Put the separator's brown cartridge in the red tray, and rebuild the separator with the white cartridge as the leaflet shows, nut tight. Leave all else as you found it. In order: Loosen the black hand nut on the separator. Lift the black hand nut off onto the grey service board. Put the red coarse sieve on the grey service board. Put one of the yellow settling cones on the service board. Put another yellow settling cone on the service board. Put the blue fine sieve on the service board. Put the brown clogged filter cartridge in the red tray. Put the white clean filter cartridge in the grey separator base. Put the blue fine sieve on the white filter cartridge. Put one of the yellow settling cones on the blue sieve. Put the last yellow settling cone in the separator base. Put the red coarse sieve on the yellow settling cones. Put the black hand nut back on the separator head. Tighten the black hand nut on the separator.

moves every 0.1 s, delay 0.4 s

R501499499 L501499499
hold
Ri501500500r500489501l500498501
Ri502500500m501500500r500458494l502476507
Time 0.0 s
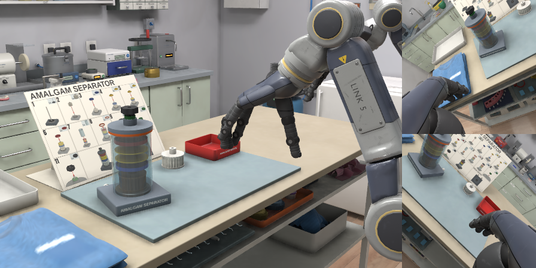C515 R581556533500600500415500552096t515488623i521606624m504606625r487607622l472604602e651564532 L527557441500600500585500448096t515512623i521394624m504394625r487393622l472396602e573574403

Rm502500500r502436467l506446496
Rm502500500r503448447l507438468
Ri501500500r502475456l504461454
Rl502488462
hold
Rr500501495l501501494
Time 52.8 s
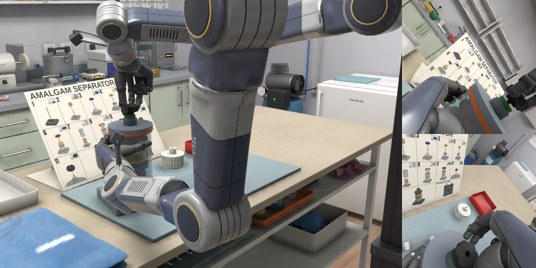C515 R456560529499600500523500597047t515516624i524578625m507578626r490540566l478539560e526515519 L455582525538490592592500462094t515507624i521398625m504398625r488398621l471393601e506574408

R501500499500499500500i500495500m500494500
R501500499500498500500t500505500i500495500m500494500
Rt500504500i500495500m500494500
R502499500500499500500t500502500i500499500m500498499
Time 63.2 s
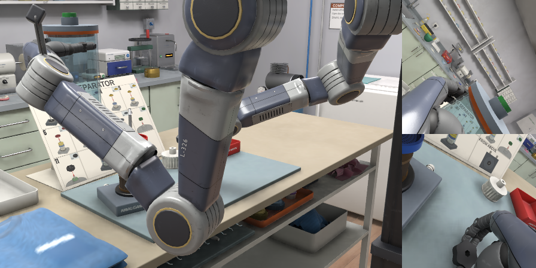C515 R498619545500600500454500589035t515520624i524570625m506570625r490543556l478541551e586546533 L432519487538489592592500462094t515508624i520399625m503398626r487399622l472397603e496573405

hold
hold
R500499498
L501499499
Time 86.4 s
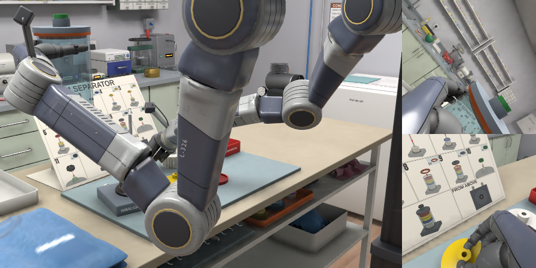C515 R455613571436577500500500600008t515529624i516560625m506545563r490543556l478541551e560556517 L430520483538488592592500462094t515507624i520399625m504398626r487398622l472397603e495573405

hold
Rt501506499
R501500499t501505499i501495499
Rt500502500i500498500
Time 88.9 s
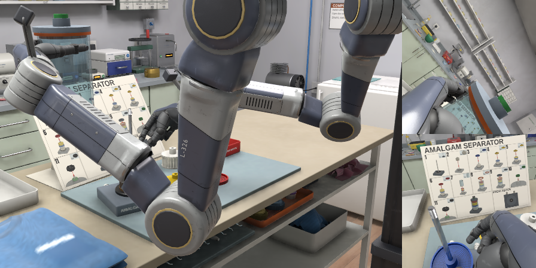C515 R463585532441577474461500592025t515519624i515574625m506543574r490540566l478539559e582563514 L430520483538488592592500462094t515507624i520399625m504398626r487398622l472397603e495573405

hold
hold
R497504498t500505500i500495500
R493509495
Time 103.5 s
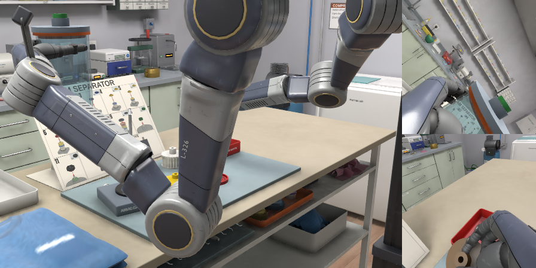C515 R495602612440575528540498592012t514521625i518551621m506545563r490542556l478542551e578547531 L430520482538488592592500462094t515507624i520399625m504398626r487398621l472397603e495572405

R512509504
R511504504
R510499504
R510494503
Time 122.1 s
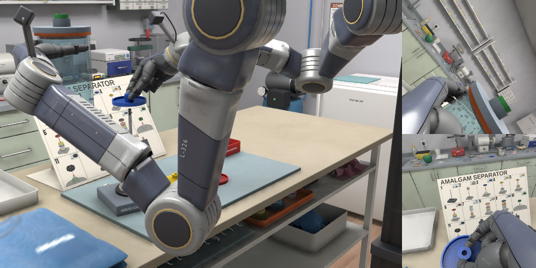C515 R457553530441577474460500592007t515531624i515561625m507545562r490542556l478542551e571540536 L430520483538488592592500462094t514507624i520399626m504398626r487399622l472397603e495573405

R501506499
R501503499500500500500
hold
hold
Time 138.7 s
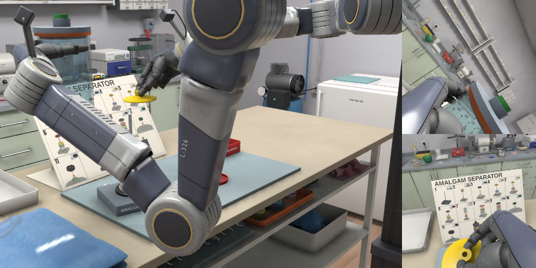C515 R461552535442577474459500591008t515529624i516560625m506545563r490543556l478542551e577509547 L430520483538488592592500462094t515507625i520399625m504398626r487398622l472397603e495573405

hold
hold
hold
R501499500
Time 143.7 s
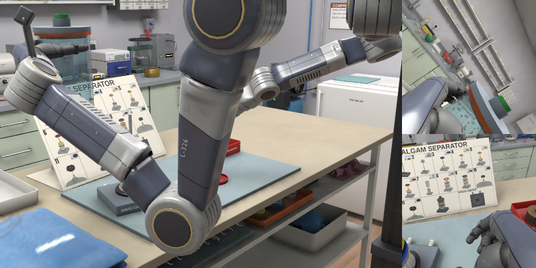C515 R497587554440576474460500592024t515519624i515574625m507543574r490540566l478540559e612521539 L430520483538488592592500462094t515507625i520399625m504398626r487398622l472397603e495573405

R515526509
R510516505
R505508502
hold
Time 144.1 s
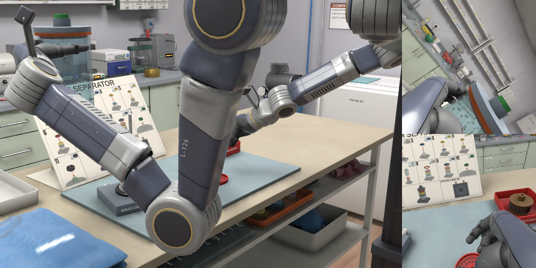C515 R509599563440576474460500592024t515519624i515574625m507543574r490540566l478540559e617524536 L430520483538489592592500462094t515507625i520399625m504398626r487398622l472397603e495573405

hold
hold
hold
hold
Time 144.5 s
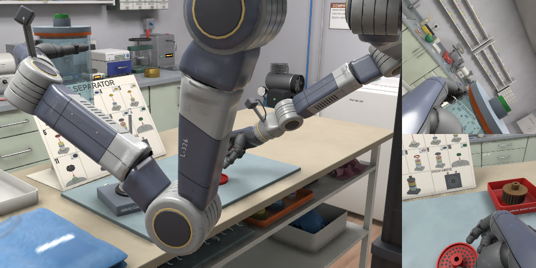C515 R515609567441576474460500592024t515519624i516574625m507543575r490540566l478540559e617528534 L430520484538489592592500462094t515507625i520399625m504398626r487398622l472397603e495573405

R500498499
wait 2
Lt502463502
hold
R500500498t500504500i500496500
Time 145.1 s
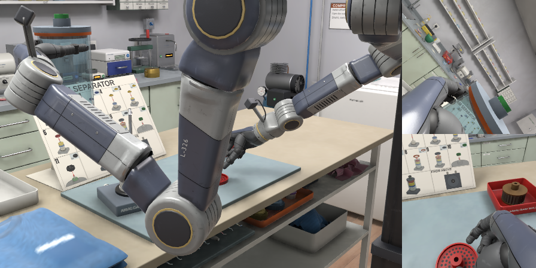C515 R515609567441576474460500592024t515519624i516574625m507543575r490540566l478540559e617528534 L430520484538489592592500462094t515507625i520399625m504398626r487398622l472397603e495573405

R497504497t500505500i500495500
R493509495t500505500
R490513494t500504500i500495500
R491514495t500504500i500495500
R494513496t500504500i500495500
R498511497t500504500i500495500
R500506498t500504500i500495500
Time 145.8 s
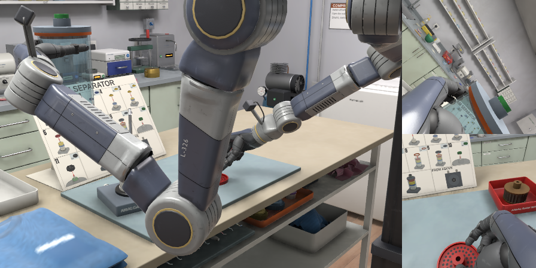C515 R514611567441576474460500592019t515523624i516570625m507543575r490540566l478540559e616531533 L430520483538489592592500462094t515507624i520399625m504398626r487398622l472397603e495573405

Rt500504500i500495500
Rt500502500i500499500
Rt500505498i501494498m500500499
Rt500510497i501489496m500500497r500500497l501500498
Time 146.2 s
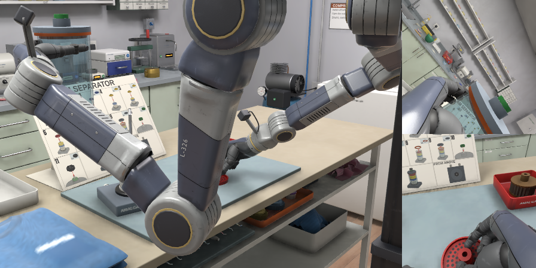C515 R510618565441576474460501592011t515528624i516564626m507543575r490540566l478540559e613537532 L430520484538489592592500462094t515507624i520399625m504398626r487398622l472397603e495573405

R501497499t501514496i502485495
R501488499t501514496m500500497r500500497l501501497
R500477499t501515496m500500497r500500497
R499464499m500500497r500500497l500500498
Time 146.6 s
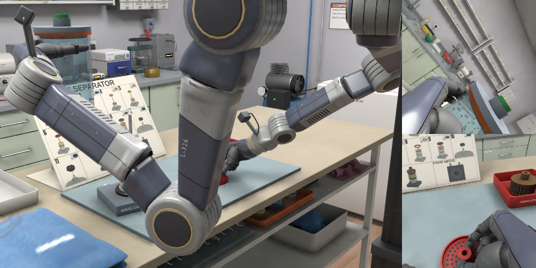C515 R510618565441576474460500592008t515530624i516561626m507543574r490540566l478540559e612537531 L430520483538488592592500462094t515507624i520399625m504398626r487398622l472397603e495573405

R498454497m500500497r500500497l500500498
R491451492e500461516
R482452486t502514496m500500497r500501497l500501498
R475454482
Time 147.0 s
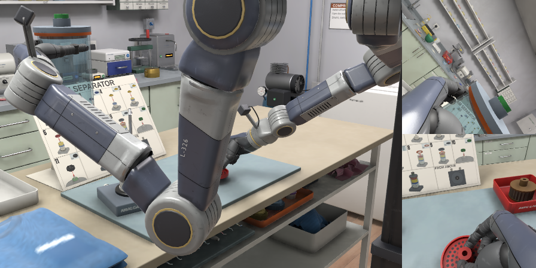C515 R510611565441576474460500592007t515530624i516560625m507544570r490540562l479540556e614534533 L430520484538488592592500462094t515507624i520399625m504398626r487398622l472397603e495573405

R471457479m500500497r500501497l500501498
R470459478
R470459478m500500497r499501498l500501498e475475513
R471459478
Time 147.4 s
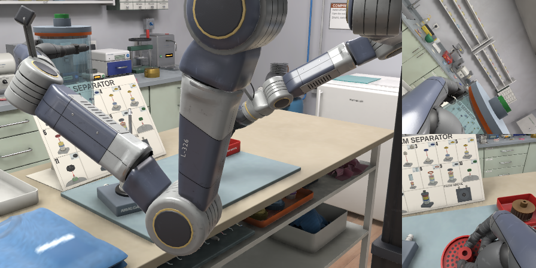C515 R504591562441576474461500592007t515531624i515561625m507544567r490541559l478541554e615518539 L430520484538488592592500462094t515507624i520399625m504398626r487398622l472397603e495573405

R470459478
R470459479m500501499r500501500
R469460478e466473506
R466468475e462478505
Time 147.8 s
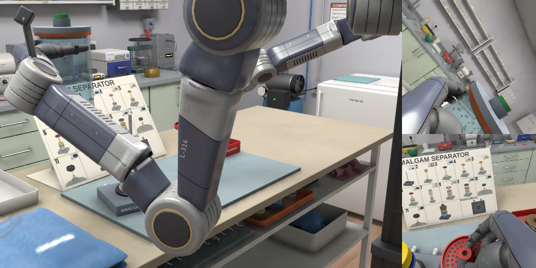C515 R491573553441577474460500592007t515531624i515561625m507544564r490542556l478542551e607508544 L430520484538488592592500462094t515507624i520399625m504398626r487398622l472397603e495573405

R462477472e456490503
R460489472e454502501
R462499474e454508498
R471502479e465508497
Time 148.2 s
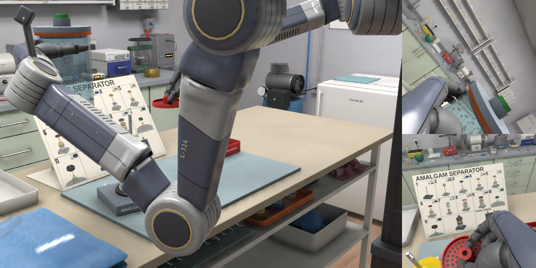C515 R477556543441576474460500592007t515531624i515561625m507545563r490543556l478542551e594497547 L430520484538488592592500462094t515507624i520399625m504398626r487398622l472397603e495573405

R482501486e477505497
R493500493
hold
R502499499
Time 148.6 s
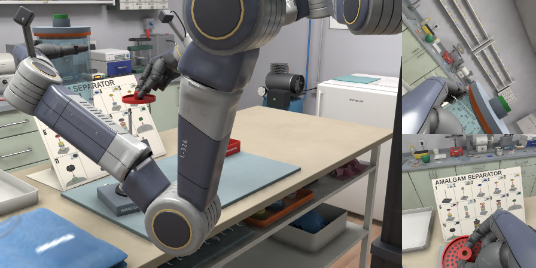C515 R460552532441577474460501592007t515531624i515561625m507545562r490543556l478542551e575496548 L430520483538488592592500462094t515507624i520399625m504398626r487398622l472397603e495573405

hold
R501500499
R500504499
R500508499
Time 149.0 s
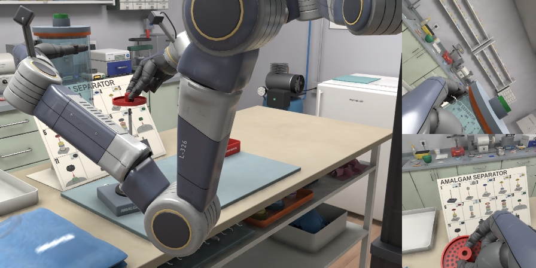C515 R457553530441577474460500592007t515531624i515561625m507545562r490543556l478542551e569497547 L430520483538488592592500462094t515507624i520399625m504398626r487398622l472397603e495573405

R501509499
R502507499
R502506499
R501506499
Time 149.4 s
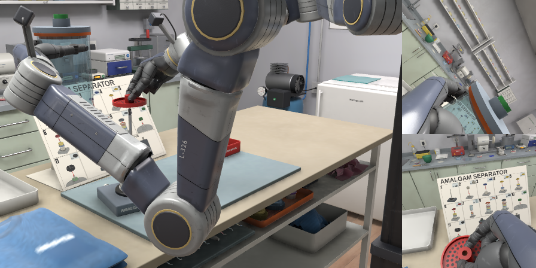C515 R457554530441576474460500592007t515531624i515561625m507545562r490543556l478542551e569498547 L430520483538488592592500462094t515507624i520399625m504398626r487398622l472397603e495573405

hold
hold
hold
hold
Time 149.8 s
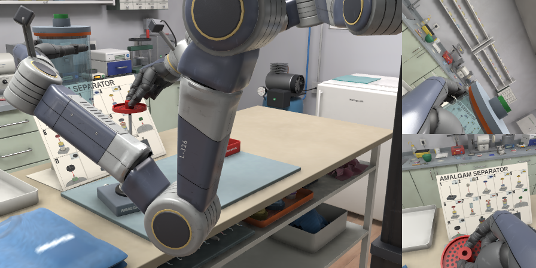C515 R457557529441576474460500592007t515531624i515561625m507545562r490543556l478542551e569501547 L430520483538488592592500462094t515507624i520399625m504398626r487398622l472397603e495573405

R502499499
hold
R502499500
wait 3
R502509499e497504499
R501519499
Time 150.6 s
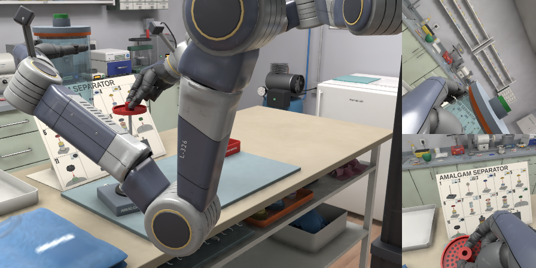C515 R457558530441576474460500592007t515531624i515561625m507545562r490543556l478542551e569502547 L430520483538488592592500462094t515507624i520399625m504398626r487398622l472397603e495573405

R501528499
R501533499e497524497
R501529499
R502521499
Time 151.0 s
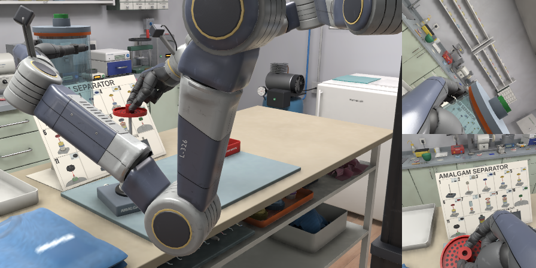C515 R457561530441576474460500592007t515531624i515561625m507545562r490543556l478542551e569502547 L430520483538488592592500462094t515507624i520399625m504398626r487398622l472397603e495573405

R502515499
R502510499
R501505499
R501501499
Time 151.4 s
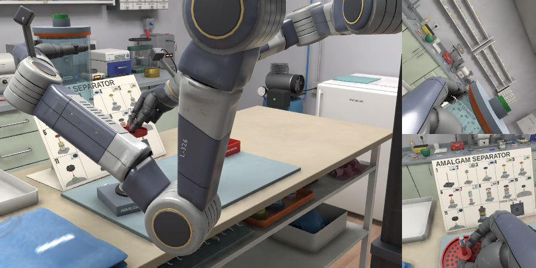C515 R457573530441576474460500592007t515530624i515561625m507545562r490543556l478542551e568512546 L430520483538488592592500462094t515507624i520399625m504398626r487398622l472397603e495573405

hold
hold
Rt502511497i502490497
Rt500504499i500497499
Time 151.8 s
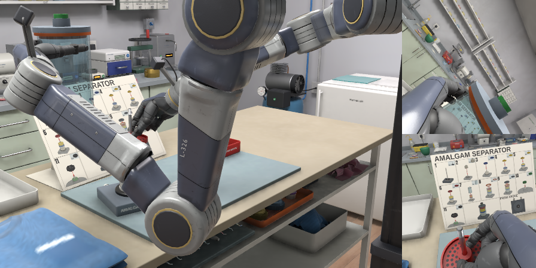C515 R457578529441576474460500592007t515531624i515561625m507545562r490543556l478542551e568516545 L430520483538488592592500462094t515507624i520399625m504398626r487398622l472397603e495573405

Rt500499500i500501500
R502498500t500498500i500502500
R506491501t500497500i500503500
R512484504t500496500i500504500e510485505
R527484511t500490500i500511500m500499505r500499502l501498502e525482507
R540489516501499499500t500492500m500499506r500498506l500499503e540484507 L503498500
R542499515503495497500m499501507r500499505l500499504e535483504 L507498508
R535507512506491494500m499500506r500499503l500499503e526478503 L513497517
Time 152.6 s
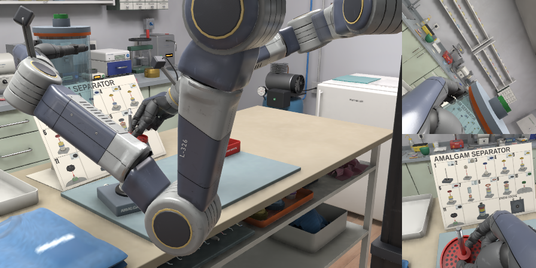C515 R457577530441576474460501592010t516529624i516563626m507545562r490543556l478542551e569516545 L430520483538488592592500462094t515507624i520399625m504398626r487398622l472397603e495573405

R529514510508488492500m499500505r500500502l501497504e513478501 L518497528
R526518508509486491500m500499504r500500502l501498503 L523498537
R525519507510486490500m500500502r500500502l501500504 L526498542
R525520506510486490500i499500500r500500502l500500502 L528497544
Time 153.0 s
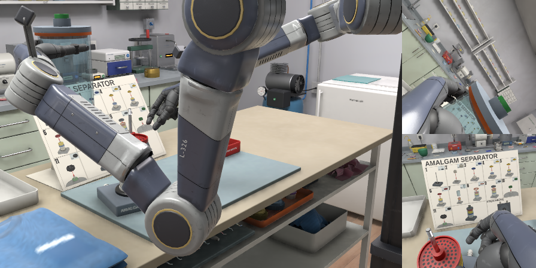C515 R472572536443578474458499591024t516520624i516574626m507544568r490541561l478541554e583508548 L431520485538488592592500462094t515507624i520399625m504398626r487398622l472397603e496573405

R523521506509486491500r500500502 L529496544
R521522505509487491500r500500502l500500501 L528497543
R517524503510487491500 L526501540501500501500
R513526502510486491500e481496500 L522509534
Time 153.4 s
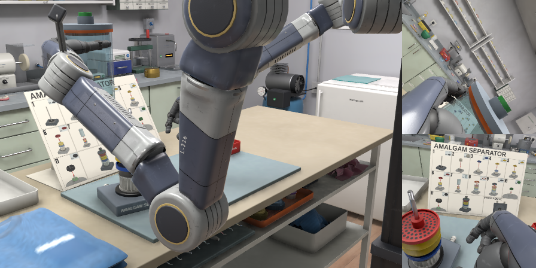C515 R484580540459588476440494580025t516519624i516575626m506544574r490541563l479539558e588499548 L440519500538489592592500462094t515507624i520399625m504398626r487398622l472397603e497572407

R510527501510486490500e477498500 L514521520
R508528500509487490500e477500500 L505532506
R505528498509487491500e473505499 L500537499
R502527497509488492500e474509499 L499537497
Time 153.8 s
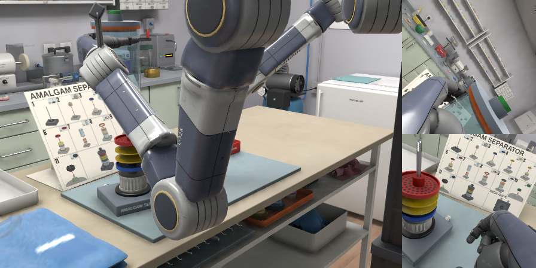C515 R494591543476596482425493565025t516519624i515575626m506544574r490541565l478539560e587496548 L452519520538488592592501461094t515507624i520399625m504398626r487398622l472397603e497571412

R500522497507491494500 L500536498
R500514499504494496500 L500535498
R501507499502497498500 L501534499
L501532499
